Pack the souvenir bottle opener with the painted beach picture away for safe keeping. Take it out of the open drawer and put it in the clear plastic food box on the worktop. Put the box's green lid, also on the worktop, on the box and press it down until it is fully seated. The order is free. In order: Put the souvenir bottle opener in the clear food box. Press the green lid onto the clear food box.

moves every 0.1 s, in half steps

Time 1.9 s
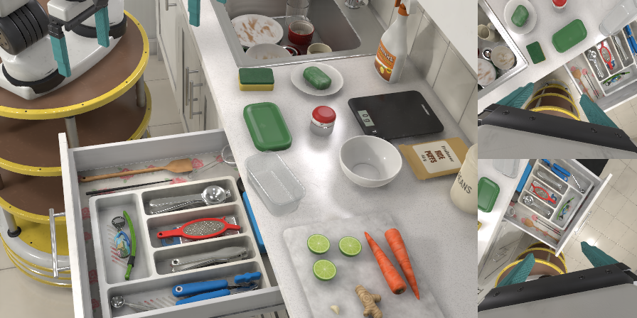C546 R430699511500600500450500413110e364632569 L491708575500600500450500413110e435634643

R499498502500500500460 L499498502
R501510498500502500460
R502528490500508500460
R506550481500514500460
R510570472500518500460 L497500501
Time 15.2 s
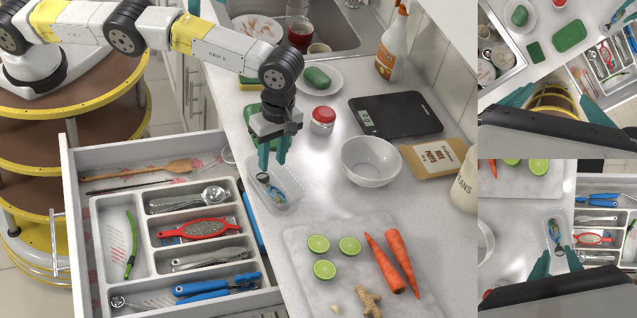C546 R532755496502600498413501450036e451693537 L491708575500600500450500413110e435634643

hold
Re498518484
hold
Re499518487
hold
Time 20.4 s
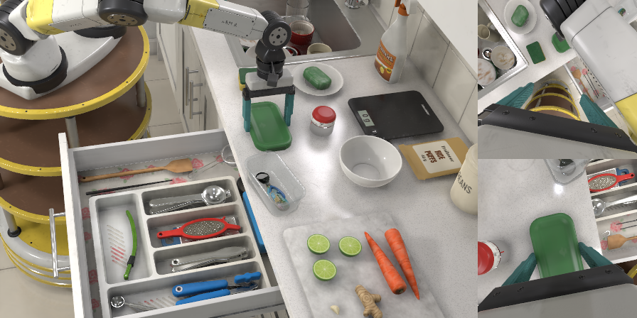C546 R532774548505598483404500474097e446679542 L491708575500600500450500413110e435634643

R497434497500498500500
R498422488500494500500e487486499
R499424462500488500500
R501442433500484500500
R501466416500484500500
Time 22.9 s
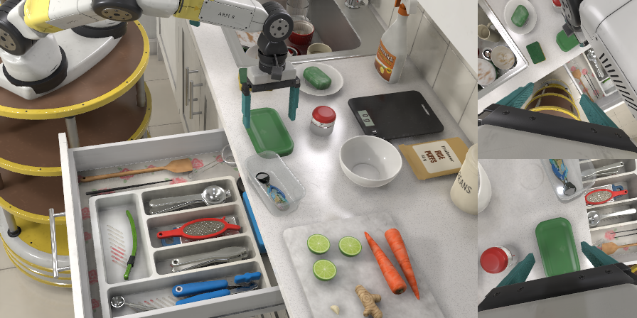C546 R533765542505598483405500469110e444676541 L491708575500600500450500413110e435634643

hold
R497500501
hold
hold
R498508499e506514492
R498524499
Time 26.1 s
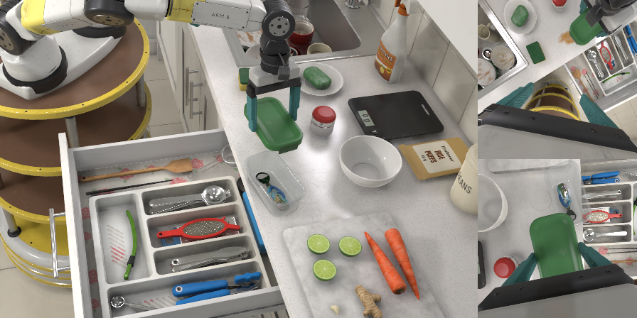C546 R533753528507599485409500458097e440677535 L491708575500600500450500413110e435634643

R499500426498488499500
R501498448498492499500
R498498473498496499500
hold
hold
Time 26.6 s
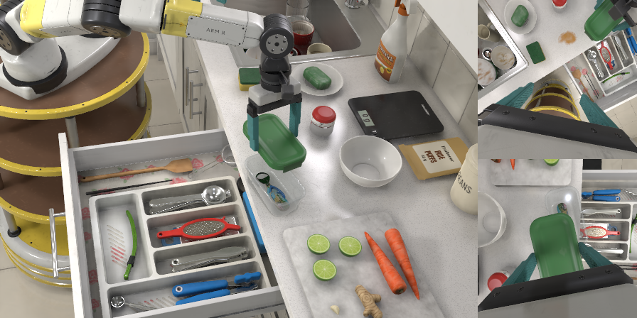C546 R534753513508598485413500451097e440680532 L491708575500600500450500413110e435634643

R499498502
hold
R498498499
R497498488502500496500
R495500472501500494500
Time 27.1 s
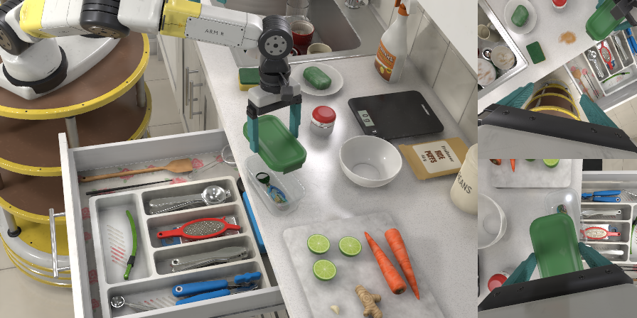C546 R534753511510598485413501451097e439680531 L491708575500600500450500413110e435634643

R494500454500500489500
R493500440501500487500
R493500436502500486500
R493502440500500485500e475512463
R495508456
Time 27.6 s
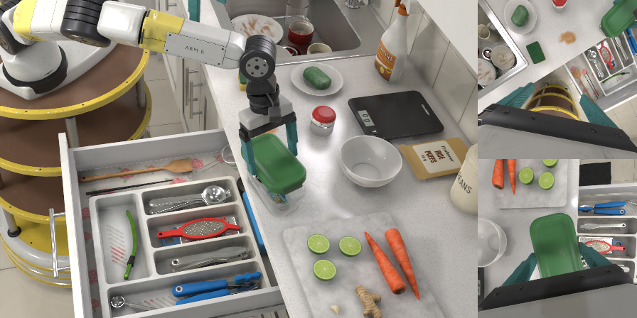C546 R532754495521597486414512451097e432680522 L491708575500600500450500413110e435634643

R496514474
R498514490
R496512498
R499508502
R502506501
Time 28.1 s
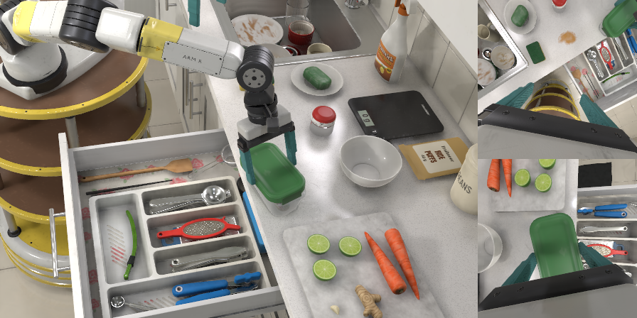C546 R533758492522597485414512451097e431682520 L491708575500600500450500413110e435634643

R506502501
R507500499
R507498499
R506500501499500502500
R506502501499500506500
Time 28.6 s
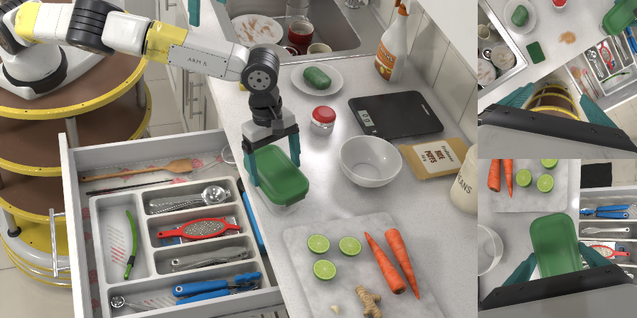C546 R535758492521597485414511451097e434685521 L491708575500600500450500413110e435634643

R506504501499500508500
R504502500499500508500
R504502500499500506500
R504504500499500506500
R502506501499500508500
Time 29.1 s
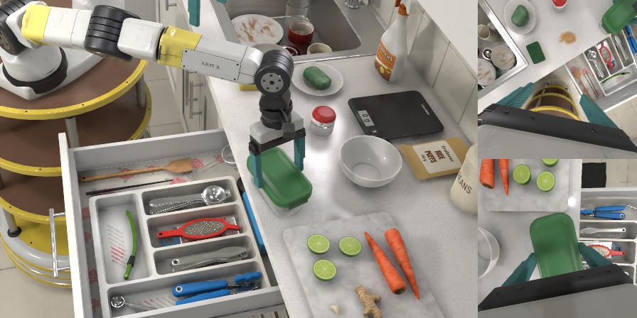C546 R537760491513598485413504450097e442691525 L491708575500600500450500413110e435634643

R501504503499500508500
R499504502499500508500
hold
hold
hold
hold
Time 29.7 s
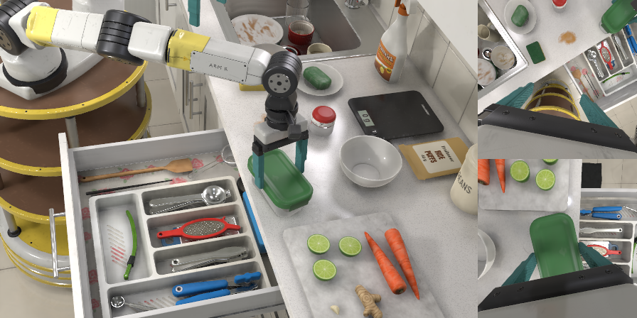C546 R537761491508598485413500450097e447696529 L491708575500600500450500413110e435634643

hold
hold
R496498505
hold
R497498503
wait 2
R497504503
R497508503
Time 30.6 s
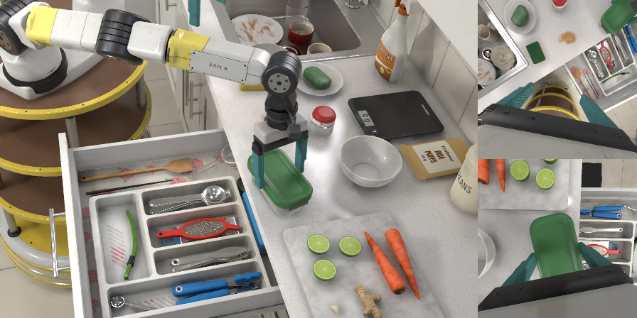C546 R537761492508598485413500450097e447696529 L491708575500600500450500413110e435634643

R497512501
R497516501
R497520501
R497520503
R497522503
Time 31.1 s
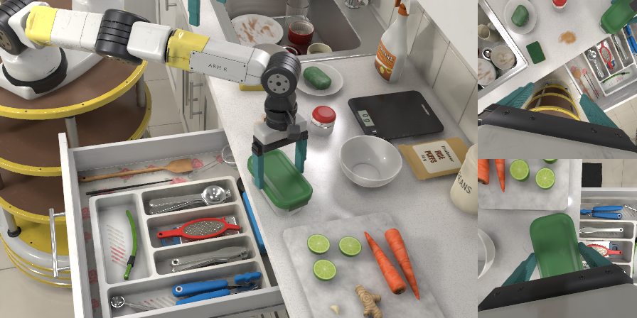C546 R537761492509598485413500450097e447696528 L491708575500600500450500413110e435634643

hold
hold
R497516503502500501513
R497512503
R497508503
R497500501
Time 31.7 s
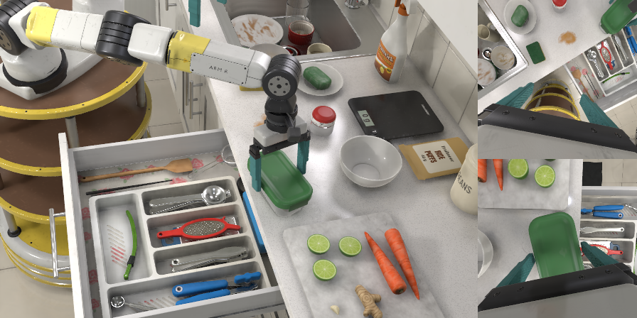C546 R537763492508599485413500450110e447696528 L491708575500600500450500413110e435634643

hold
R497488503
R497474503
R495452502
R486426507
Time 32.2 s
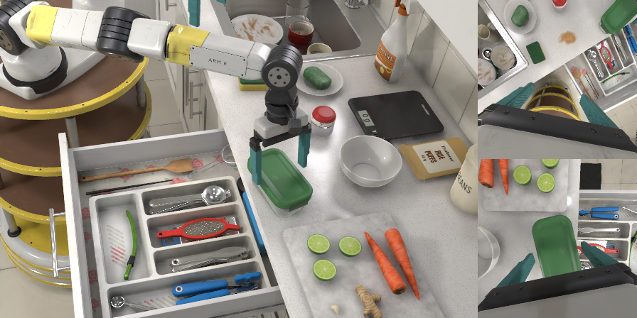C546 R536755492508599485413500450110e447695530 L491708575500600500450500413110e435634643

R476408516
R457412525
R443426532e438426482
R446446529
R460464522
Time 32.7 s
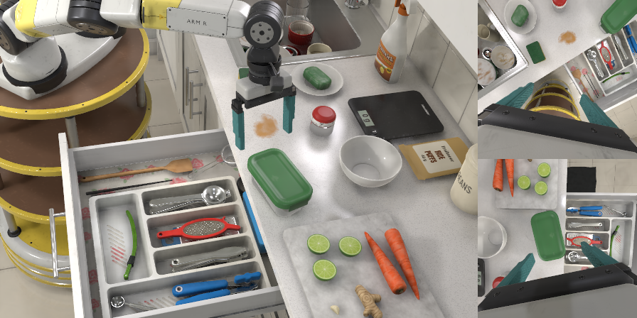C546 R525735498509598485413500450110e434676528 L491708575500600500450500413110e435634643

R479482513
hold
hold
hold
hold
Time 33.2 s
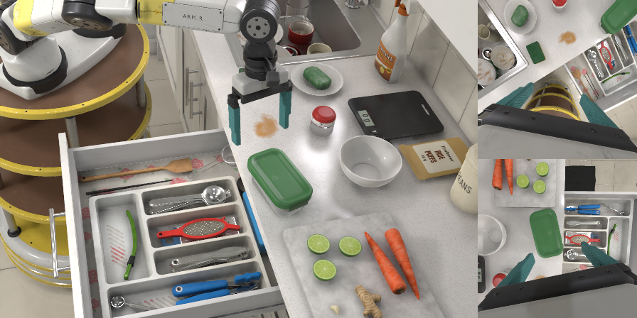C546 R524734499508599485413500450110e432674528 L491708575500600500450500413110e435634643

hold
hold
hold
hold
hold
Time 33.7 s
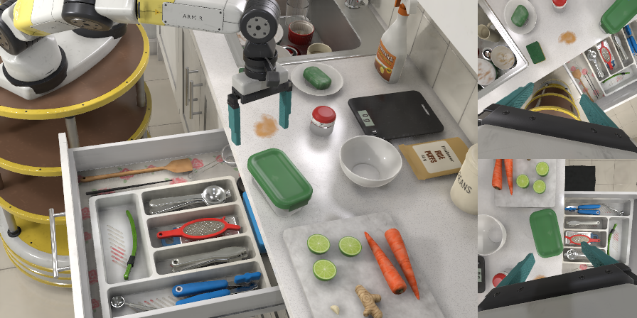C546 R524734499508599485413500450110e432674528 L491708575500600500450500413110e435634643

done
